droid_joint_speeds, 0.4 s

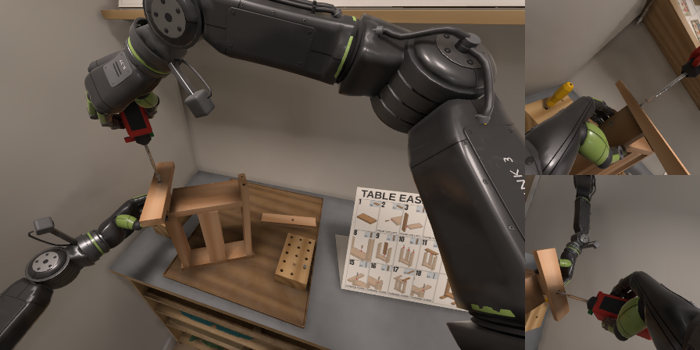R joints 120 11 -90 77 111 -49 -54, 524 132 480, 68 16 -71, -31 95 -8, 35, tips 12 20 124, 18 71 125, 3 71 124, -13 70 121, -29 69 110. L joints 21 47 -27 100 128 -28 15, 514 139 253, 0 -100 0, -100 0 -1, 53, tips 15 -14 124, 21 -82 125, 3 -82 126, -12 -82 122, -27 -77 109. Torso joints 457. Base. Head -13 38. Camera 107 -18 639, 77 -17 -61, -22 -98 0

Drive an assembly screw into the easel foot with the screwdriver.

[-0.01, 0.00, 0.00, 0.01, -0.01, 0.01, 0.00, 0.79, 0.003, -0.001, 0.000, 0.000, 0.000, 0.000, 0.000, 0.000, 0.000, 0.000, 0.000, 0.000, -0.001, -0.004, -0.002, 0.00, 0.00, 0.00, 0.00, 0.00, 0.00, 0.00, 0.60, 0.000, 0.000, 0.000, 0.000, 0.000, 0.000, 0.000, 0.000, 0.000, 0.000, 0.000, 0.000, 0.000, 0.000, 0.000, 0.000, 0.000, 0.000, 0.000, 0.00, 0.00]
